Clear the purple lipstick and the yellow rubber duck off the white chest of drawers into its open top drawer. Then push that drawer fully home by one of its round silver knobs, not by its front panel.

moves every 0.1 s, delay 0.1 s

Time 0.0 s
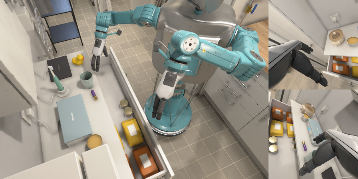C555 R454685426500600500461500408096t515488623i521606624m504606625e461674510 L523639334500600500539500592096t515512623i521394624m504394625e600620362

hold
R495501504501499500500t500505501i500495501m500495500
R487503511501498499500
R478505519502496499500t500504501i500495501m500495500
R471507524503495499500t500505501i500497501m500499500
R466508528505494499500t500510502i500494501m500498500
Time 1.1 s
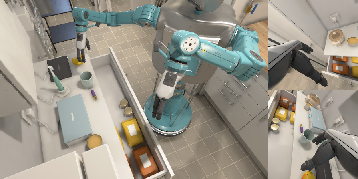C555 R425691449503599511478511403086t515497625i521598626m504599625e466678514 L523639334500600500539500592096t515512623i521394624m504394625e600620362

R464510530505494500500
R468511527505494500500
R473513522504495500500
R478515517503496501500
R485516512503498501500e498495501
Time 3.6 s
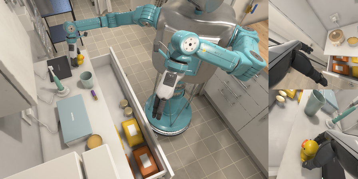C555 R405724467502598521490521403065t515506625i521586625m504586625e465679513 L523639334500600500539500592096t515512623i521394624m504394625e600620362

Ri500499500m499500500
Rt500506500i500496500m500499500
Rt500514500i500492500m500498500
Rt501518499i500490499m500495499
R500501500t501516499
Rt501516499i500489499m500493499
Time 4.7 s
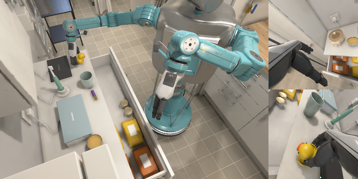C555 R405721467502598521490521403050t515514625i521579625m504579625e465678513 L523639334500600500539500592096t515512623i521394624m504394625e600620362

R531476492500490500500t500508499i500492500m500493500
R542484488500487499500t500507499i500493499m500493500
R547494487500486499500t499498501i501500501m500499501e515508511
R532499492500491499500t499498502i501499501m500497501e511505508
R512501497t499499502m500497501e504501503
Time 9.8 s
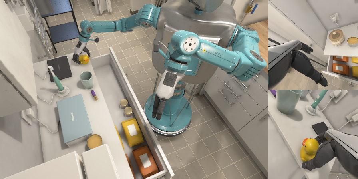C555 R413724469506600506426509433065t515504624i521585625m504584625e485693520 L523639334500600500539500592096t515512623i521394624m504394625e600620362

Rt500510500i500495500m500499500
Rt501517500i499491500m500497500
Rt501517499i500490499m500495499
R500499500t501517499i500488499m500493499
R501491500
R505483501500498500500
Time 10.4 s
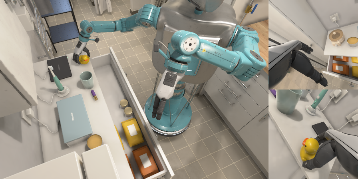C555 R413724469507600506426509433063t515506624i521584625m504584625e485693520 L523639334500600500539500592096t515512623i521394624m504394625e600620362

R516481503500494500500
R528483505500490500500
R539491506500487500500
R545499507500484500500
R547509507499483500500
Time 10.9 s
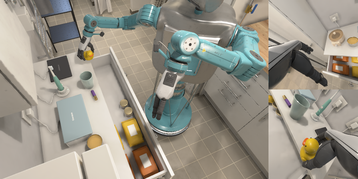C555 R425716471505600507436509424063t515506624i521584625m504584625e491692524 L523639334500600500539500592096t515512623i521394624m504394625e600620362

R545518507499484499500
R537529506500487499500
R529538504500490499500
R519545502500493500500
R511548501500496500500
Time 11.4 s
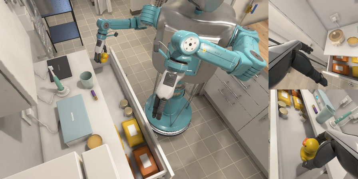C555 R446728475503600508458508410063t515506624i521584625m504584625e511695528 L523639334500600500539500592096t515512623i521394624m504394625e600620362

R505548501
R501545500e506505495
R500540500e500500500
R500535500
R500529500
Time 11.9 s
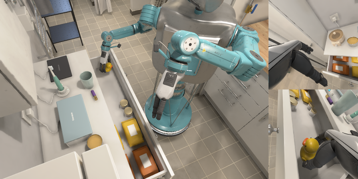C555 R449752475503600508461508408063t515506624i521584625m504584625e517699526 L523639334500600500539500592096t515512623i521394624m504394625e600620362

R500523499
R501518500
R500513500
R500507500
Rt500513500i499492500m500495499
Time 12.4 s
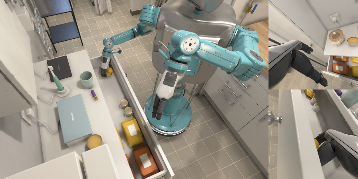C555 R449764475503600508461508408063t515506624i521584625m504584625e518701523 L523639334500600500538500592096t515512623i521394624m504394625e600620362

R500500500t500504500i500497500m500498500
R500500500t500499500i500501500m500501500
Rt500499500i500501500
Rt500499500i500502500m500502500
R500500500t500498500i500502500m500503500
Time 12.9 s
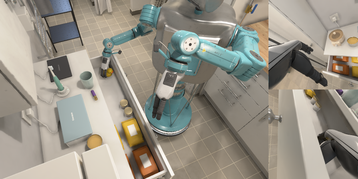C555 R449765475503600508461508408066t515504624i521585625m504585626e518702523 L523639334500600500539500592096t515512623i521394624m504394625e600620362

Rt500495500i500506500m500507500
Rt500494500i500507500m500508500
Rt500497500
R500498500
R500488500t500501500
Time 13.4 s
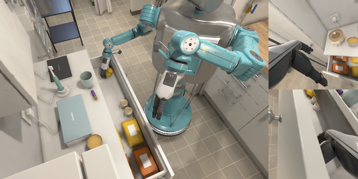C555 R449765475503600508461508408079t515499624i521592626m504593626e518702523 L523639334500600500539500592096t515512623i521394624m504394625e600620362

R500476500t500503500i500498500m500497500
R500465500t500508500i500492500m500492500
R500456501t500512500i500488500m500488500
R500448501t500512500i500489500m500488500
R500444500t500511500i500489500m500488500e490485513
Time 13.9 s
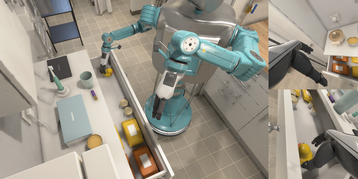C555 R449751475503600508461508408065t515506624i521586626m504586626e517697527 L523639334500600500539500592096t515512623i521394624m504394625e600620362

R500442500t500511500i500488500m500488500e487485511
R499441499t500510500i500495500m500494500e484484511
R499442495500501499500t500502500i500495500m500496500
R498444490500502499500t500503500
R497448479499505500500t500501500m500498500
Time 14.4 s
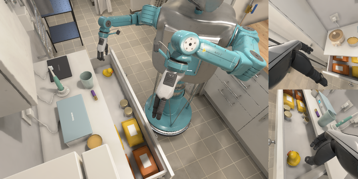C555 R449719474503600508460508409036t515521624i521573626m504572626e510688534 L523639334500600500539500592096t515512623i521394624m504394625e600620362

R496454468499508500500t500507499i500494499m500497499
R494464457499511500500t500501500i500499500m500499500
R492474449498513501500t500501500i500501500m500501500
R492483445498514501500t500499500
R493489443498515501500
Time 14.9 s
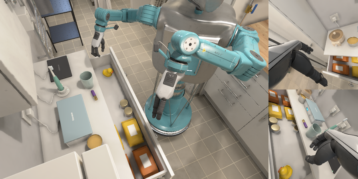C555 R446697456503600506446507416030t515524624i521569625m504570625e486682529 L523639334500600500538500592096t515512623i521394624m504394625e600620362

R493491442498515501500
R493492442497515501500
R492494442497515502500
R492497442498515502500
R493506444498515501500
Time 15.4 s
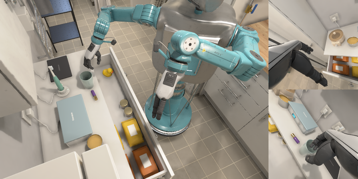C555 R443692425502600502425503434032t515524624i521570625m504571625e457664510 L523639334500600500538500592096t515512623i521394624m504394625e600620362

R493516449498513501500e475428444
R495527462498510501500e487449449
R497536474499507501500e493474459
R498537486
R499533494499501500500
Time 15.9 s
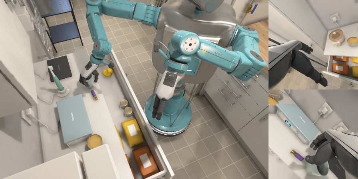C555 R440702401500600501413501451032t515524624i521570625m504571625e445634482 L523639334500600500538500592096t515512623i521394624m504394625e600620362

R499526499
R500520501
R500511501
hold
hold
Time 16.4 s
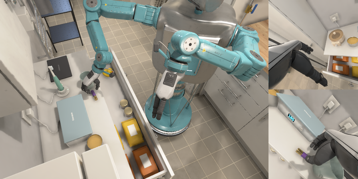C555 R440715400500600500413500451032t515524624i521570625m504571625e444635476 L523639334500600500538500592096t515512623i521394624m504394625e600620362

R500500500
R500502500
R500510499e500497493
R499519499e500496486
R499523499e501494481
R500522500e501494482
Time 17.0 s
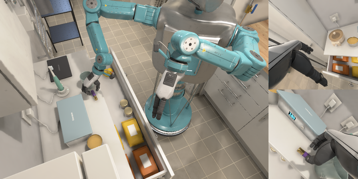C555 R439719399500600500413500452032t515524624i521570625m504571625e445634473 L523639334500600500539500592096t515512623i521394624m504394625e600620362

R500516500e501498486
R500511500t500502500i500497500m500497500e501499489
R500507501t500504500i500495500m500495500
R500503500i500495500m500495500
Rt500504500i500495500m500495500
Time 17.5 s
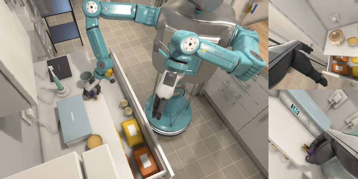C555 R439727399500600500413500451028t515525624i521567625m504568625e445632466 L523639334500600500539500592096t515512623i521394624m504394625e600620362

Rt500503500i500495500m500495500
R500500500t500503500i500495500m500495500
Rt500503500i500494500m500494500
Rt500499501i500499500m500494500
Rt500504499i500497499m500499499
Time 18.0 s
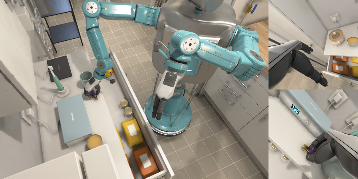C555 R439727399500600500413500451017t515529624i521561626m504561626e445633466 L523639334500600500539500592096t515512623i521394624m504394625e600620362

Rt501511497i499494498m501499498
Rt501518495i499491497m501498498
Rt501516495i499490496m500496498
Rt501516495i499489496m500494498
R500499500
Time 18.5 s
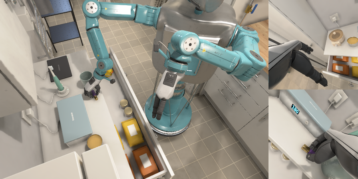C555 R439727399500600500413500451015t515530624i521560626m504561625e445633466 L523639334500600500539500592096t515512623i521394624m504394625e600620362

R500490500
R502479501
R509471505500499500500
R519469510501498499500
R532476517501496498500
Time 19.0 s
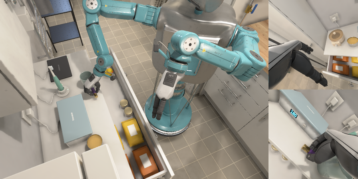C555 R441719400500600500413500451015t515530624i520560625m504560625e445630471 L523639334500600500539500592096t515512623i521394624m504394625e600620362

R541487523502494497500
R541496527503491496500
R536500528505487495500
R525501525506485494500
R515501520506484493500e511562546
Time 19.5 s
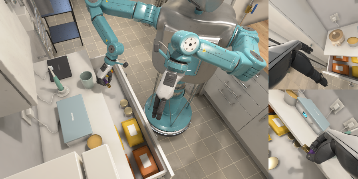C555 R460713413506600505421507439015t515530624i520560625m504560625e446635486 L523639334500600500539500592096t515512623i521394624m504394625e600620362

R508502516506483493500e517568539
R503503515507482494500
R501507514508482495500
R501515514508483495500
R500529513507485496500
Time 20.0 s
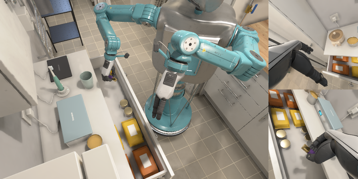C555 R465714422513597520445524420015t515530624i520560625m504560625e452660504 L523639334500600500539500592096t515512623i521394624m504394625e600620362

R500542510506487497500
R500550507504492498500
R499553504502496499500e499510492
R499553501e509534497
R501552499
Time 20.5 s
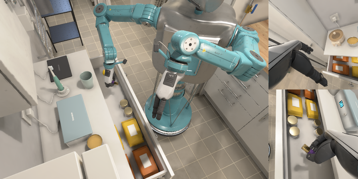C555 R465733428513594531462534414015t515530624i520560625m504560625e452662503 L523639334500600500538500592096t515512623i521394624m504394625e600620362

R502547499
R501542500
R500534500
R500528500
R500521500
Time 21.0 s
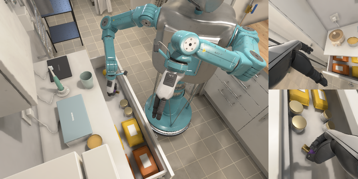C555 R465760428513594532463535414015t515530624i520560625m504560625e460682502 L523639334500600500539500592096t515512623i521394624m504394625e600620362

R500515500
R500508500
Rt501512497i500492498m500496499
Rt500504499i500497499m500499499
R500500500t500499500i500501500m500501500
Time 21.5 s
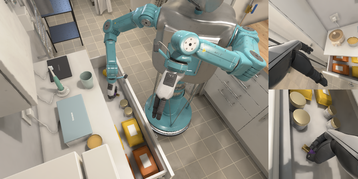C555 R465767428513594531463534414015t515530624i521560626m504560626e463686501 L523639334500600500539500592096t515512623i521394624m504394625e600620362

Rt500499500
Rt500498500i500502500m500502500
Rt500498500i500502500m500502500
Rt500495500i500507500m500507500
Rm500507500
